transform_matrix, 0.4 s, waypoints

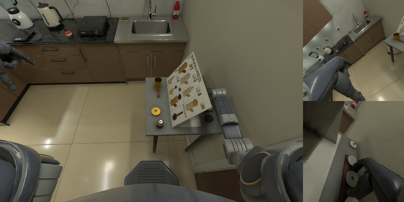R 596 -398 24, 0 -9 -100, 95 -30 3, 52, tips 15 13 124, 24 81 125, 6 81 125, -10 40 66, -22 39 60. L 399 435 469, 0 0 -100, -100 0 0, 72, tips 15 12 123, 15 -105 124, 6 -44 75, -9 -40 67, -22 -39 60. Base. Head 0 57. Camera 103 1 762, 54 0 -84, 0 -100 0
right matrix: 0.303 0.953 -0.002 0.596 0.949 -0.302 -0.088 -0.398 -0.084 0.025 -0.996 0.024; gripper: 0.052; thumb: 0.015 0.013 0.124; index: 0.024 0.081 0.125; middle: 0.006 0.081 0.125; ring: -0.010 0.040 0.066; little: -0.022 0.039 0.060
left matrix: -0.001 -1.000 -0.003 0.399 -1.000 0.001 -0.002 0.435 0.002 0.003 -1.000 0.469; gripper: 0.072; thumb: 0.015 0.012 0.123; index: 0.015 -0.105 0.124; middle: 0.006 -0.044 0.075; ring: -0.009 -0.040 0.067; little: -0.022 -0.039 0.060
base: 0.000 0.000 0.000
head: 0.001 1.000

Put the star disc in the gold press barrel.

right matrix: 0.298 0.955 0.000 0.596 0.951 -0.297 -0.088 -0.399 -0.084 0.026 -0.996 0.025; gripper: 0.042; thumb: 0.015 0.018 0.124; index: 0.024 0.076 0.125; middle: 0.006 0.076 0.125
left matrix: -0.001 -1.000 -0.001 0.399 -1.000 0.001 -0.001 0.435 0.001 0.001 -1.000 0.468; index: 0.015 -0.106 0.124; middle: 0.006 -0.043 0.074; ring: -0.010 -0.040 0.067; little: -0.021 -0.039 0.060
base: 0.000 0.001 0.000
